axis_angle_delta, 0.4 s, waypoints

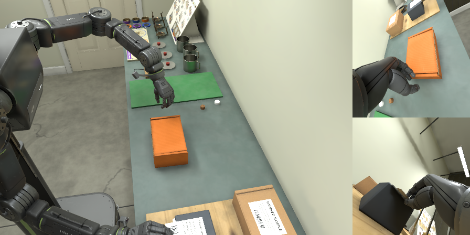R 502 -410 86, 92 -23 -33, 34 1 94, 2, tips 13 32 105, 18 45 105, 3 46 105, -10 46 102, -23 47 92. L 536 123 135, -11 17 -98, -55 81 20, 19, tips 13 -23 105, 18 -55 105, 3 -56 105, -10 -56 102, -23 -58 92. Base. Camera 487 -756 889, 9 72 -69, 99 -14 -2

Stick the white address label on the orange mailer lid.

right position: 0.2 0.0 1.3; gripper: 0.0; thumb: 0.1 0.9 -0.2; index: 0.0 -0.5 -0.1; middle: 0.0 -0.2 -0.1; ring: 0.0 -0.6 0.0; little: 0.0 -0.6 0.0
left position: 0.0 0.0 0.0; thumb: 0.0 0.1 0.0; index: 0.0 0.0 0.0; middle: 0.0 -0.1 0.0; ring: 0.0 0.0 0.0
base: 0.0 0.0 0.0
